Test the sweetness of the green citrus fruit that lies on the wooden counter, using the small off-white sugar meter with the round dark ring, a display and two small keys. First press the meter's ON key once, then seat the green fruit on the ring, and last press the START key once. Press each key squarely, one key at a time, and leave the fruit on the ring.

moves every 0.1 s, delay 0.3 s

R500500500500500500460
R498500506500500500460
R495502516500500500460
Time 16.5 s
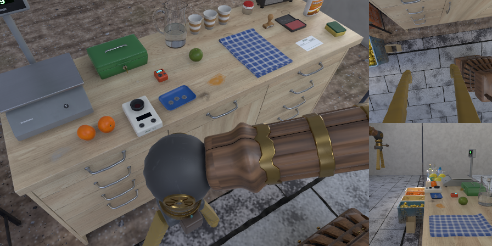C552 R500664291500600500586500551140

R491504527
R487506537500500500460
R485507543500500500460
R484507547501500500460
R484507548501500500460
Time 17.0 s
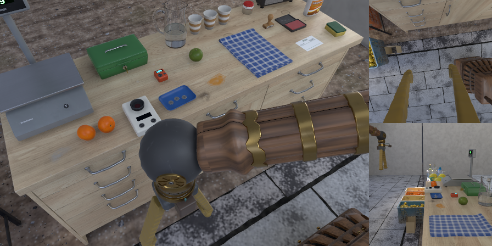C552 R497665300500600499586500551127

R484507547501500500460
R484507547501500501460
R484508548501500501460
R484507548501500500460
R483508547501500500460
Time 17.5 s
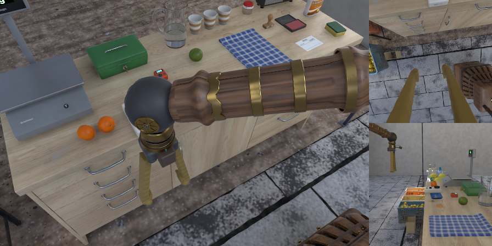C552 R487669326500600499586500551082

R483508547501500501460
R484507548501500501460
R484507547502501500460
R484507547502501500467
R484508547
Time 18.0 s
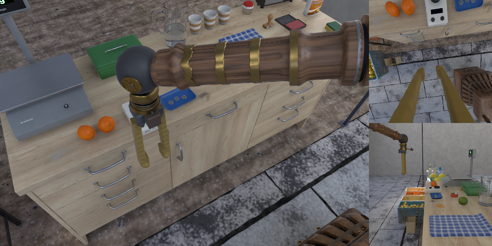C552 R478674353500600499586501551037

R484508548
R483508548
R483508547
R484512546
R485518543
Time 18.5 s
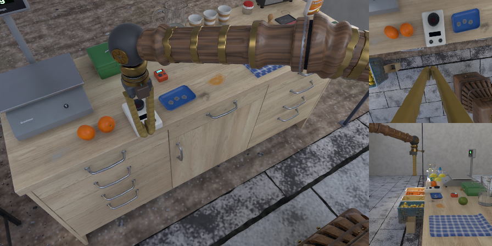C552 R468678379500600499587500550000

R487528538
R490537529
R494538519
R497533509
R499524503
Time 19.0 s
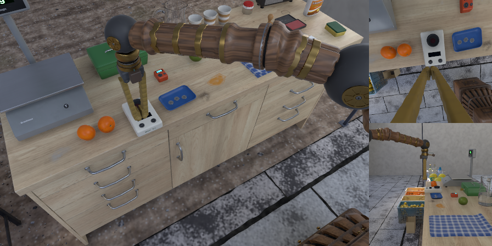C552 R460689402501600500587500550000

R500515501
R500507500
hold
hold
hold
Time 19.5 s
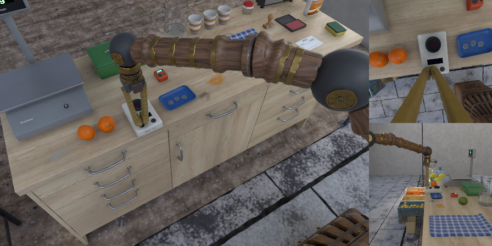C552 R459703407500600500587500550000

R500500499
R500502498
R500505497
R500506498
R500506499
R501506500
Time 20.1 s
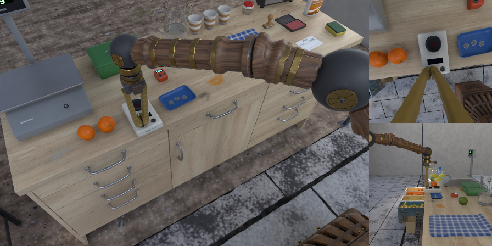C552 R459704406500600500587500550000

R501504500
R501504500
hold
hold
R501493500
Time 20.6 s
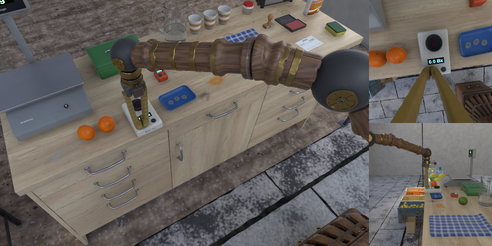C552 R459706405500600500587500550000

R502480502500500500540
R505467510500500500540
R510463520500500500540
R516472532500500500540
R521485543500500500540
R524494548500500499540
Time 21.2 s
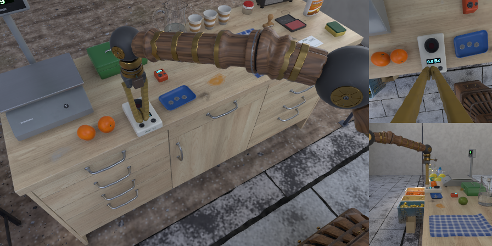C552 R460696409500600500587500550000

R525498548500500499540
R524500548500500500540
R524500549500500500540
R524500549501500500540
R524500548501500499540
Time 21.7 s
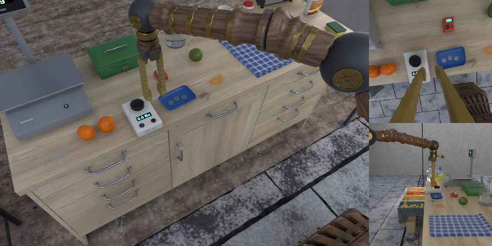C552 R472690433500600500586500550039

R524499548501500499532
R525500549
R524499549
R524500548
R524499548
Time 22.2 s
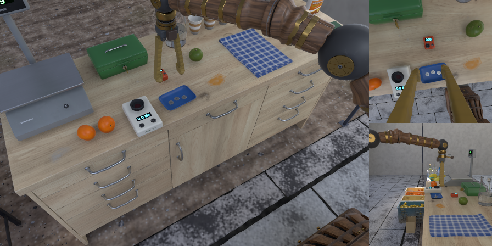C552 R485690460500600500586500550084

R524500548
R524501548
R524500549
R524501548
R524502547
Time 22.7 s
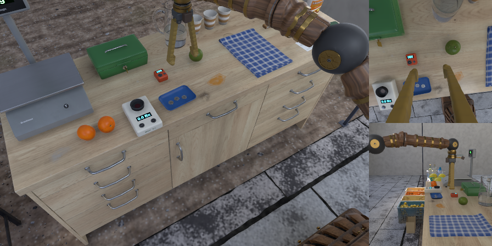C552 R499690488500600500586500550093

R521506541
R516511532
R509513520
R504513509
R502507503
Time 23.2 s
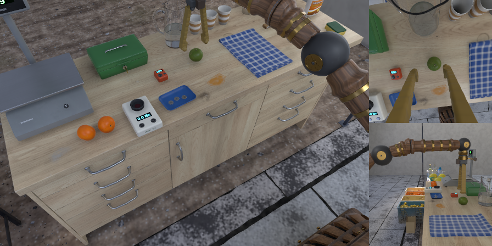C552 R511692513500600500586500550093

hold
hold
hold
hold
hold
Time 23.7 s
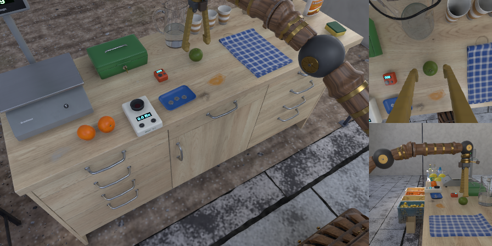C552 R513696517500600500586500550093

R500507499
R500515498
R501522498
R501525499
R500524500
R500518500500500501465
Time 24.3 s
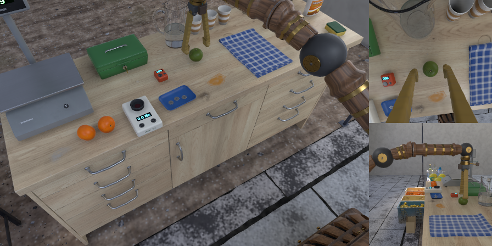C552 R512701516501600500586499550093

R500512500
R500506500500500500500
R500502499
hold
hold
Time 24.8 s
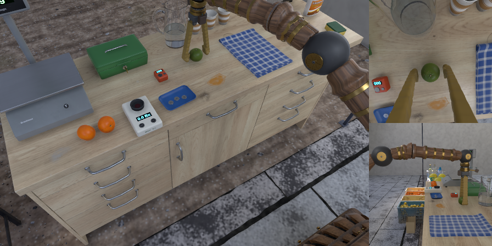C552 R513711516500600500586500550090

R500500500
hold
hold
hold
hold
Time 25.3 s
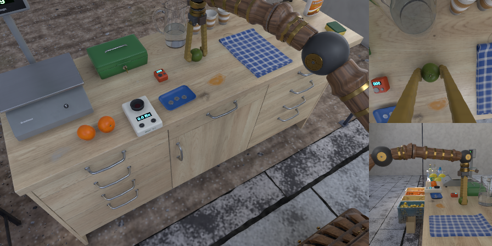C552 R513712516500600500586500550064

hold
hold
hold
R500498500
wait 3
R501490500
R500480499
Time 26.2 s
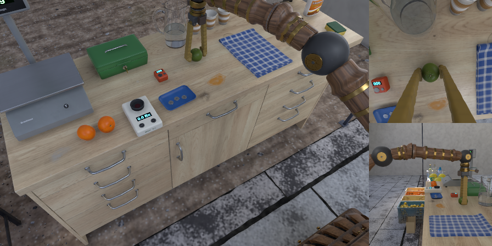C552 R513711516500600500586500550062

R499469498
R497463495
R489462486
R481468474
R475479466
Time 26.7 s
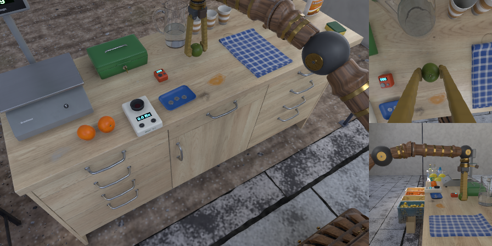C552 R512701515500600500586500550062

R472491461
R471498459
R471499459
R471498460
R471499460
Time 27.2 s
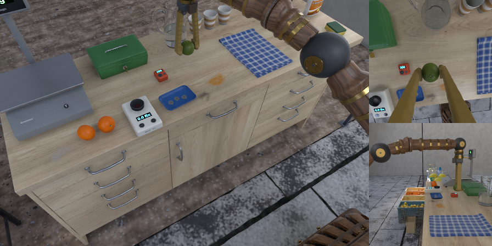C552 R499690496501600500586499550062

R470499459
R471499459
R471499459
R471499460
R471499460
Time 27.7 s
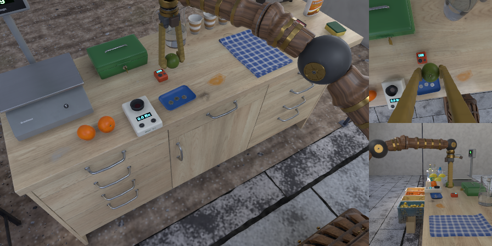C552 R484690476501600501586499550062

R470499459
R470499459
R471500460
R471501460
R472502461
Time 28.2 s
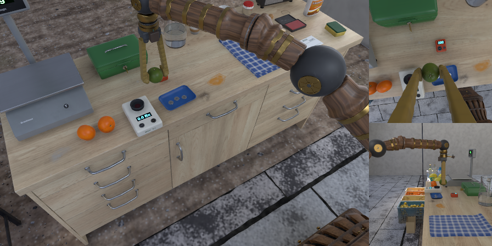C552 R468690453501600501586499550062

R477507468
R484512477
R491513488
R496509495
R499505498
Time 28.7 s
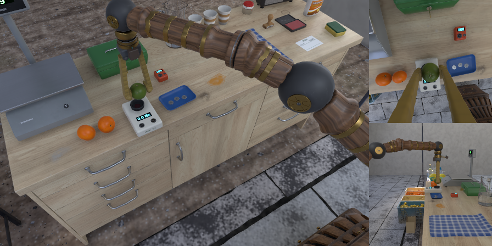C552 R453692432501600501586499550062

hold
hold
R500503500
R499507500
R499508500
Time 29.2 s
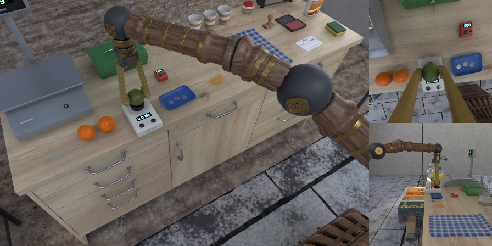C552 R452696430500600500586500550062

R500507500
R500504499
R500502499500500500520
R500501500
hold
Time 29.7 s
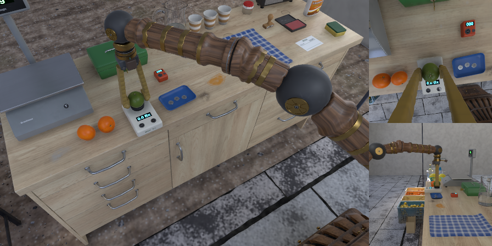C552 R451700430500600500586500550062

hold
hold
hold
hold
hold
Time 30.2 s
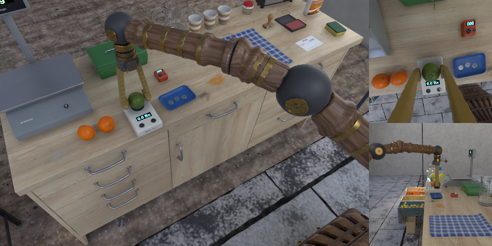C552 R451701430500600500586500550076

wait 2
R505496491
R511492483
R514490478
R516491477500500500460
R518492477500500500460
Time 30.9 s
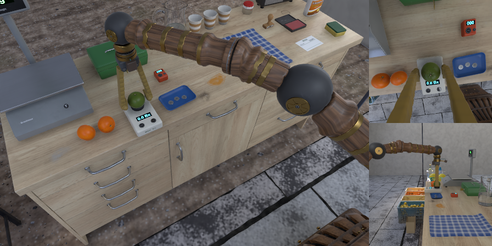C552 R452700429500600500586500550082

R521495479500500500460
R521499483
R519502486499500500460
R515507490499500500460
R511510493500500499460
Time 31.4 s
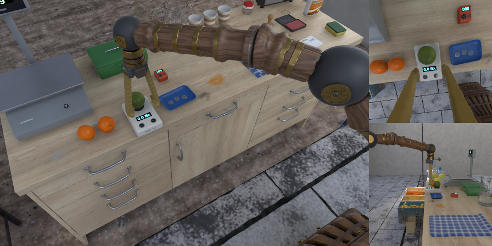C552 R462696416500600501586500550081

R506512496500500499460
R503510498500500500460
R501508500500500500461
R501505500
hold
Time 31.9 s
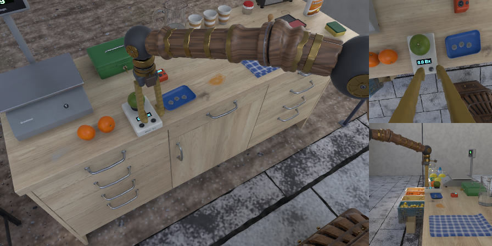C552 R469701411500600500586500550039

R500500500
hold
hold
R501502500
R501505501
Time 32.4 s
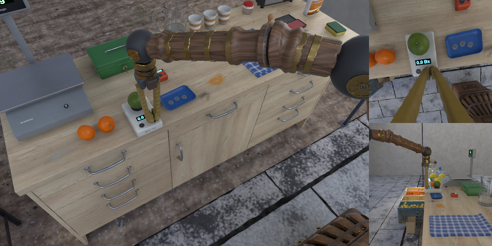C552 R469703411500600500586500550000

R501506501
R500505500
R500504500
R500503500
hold
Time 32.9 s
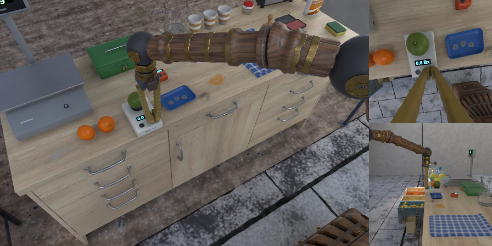C552 R470705412500600500586500550000

R500502500
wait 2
R500493500
R500482500500500500540
R501472499500500500540
R503467498500500500540
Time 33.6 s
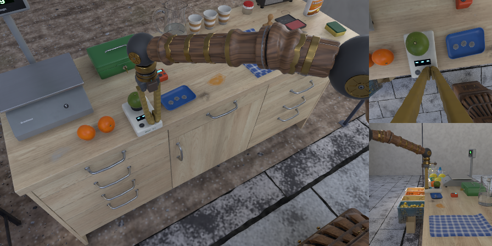C552 R470706412500600500586500550000

R506463497500500500540
R510462495500500500540
R515463493500500500540
R519465490500500500540
R522468489499500499540
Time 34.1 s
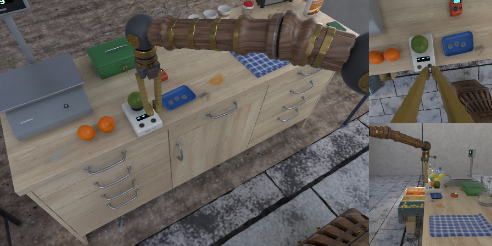C552 R472689411500600500586500550010

R523471489499500499540
R520476490500500499540
R516480491500500500540
R512486494500500500540
R508489496500500499540
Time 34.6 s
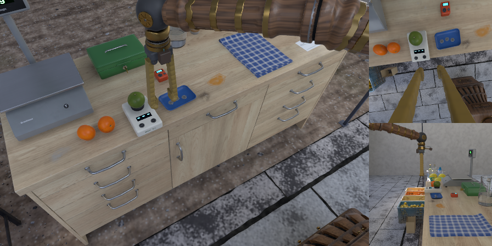C552 R483671405500600500586500550054

R504496498499500499540
R501499499499500500540
R501500500500500500535
hold
hold
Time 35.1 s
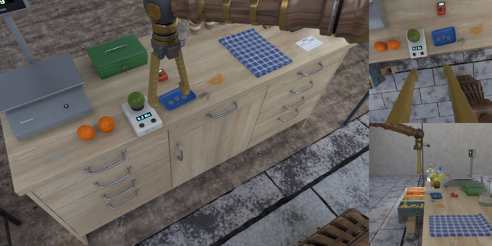C552 R487666403500600500586500550099

hold
hold
hold
hold
hold
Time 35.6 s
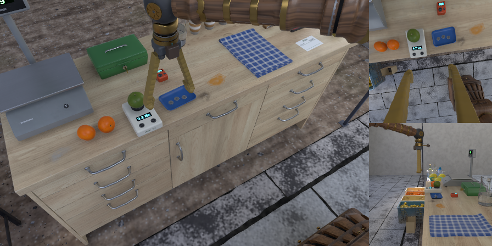C552 R488666403500600500586500550129

hold
hold
hold
hold
hold
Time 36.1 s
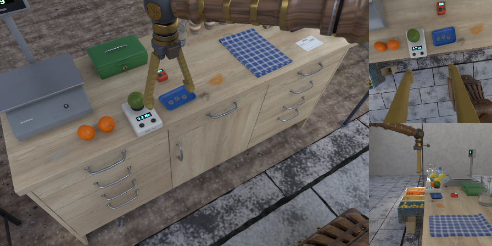C552 R488666403500600500586500550129

hold
hold
hold
hold
hold
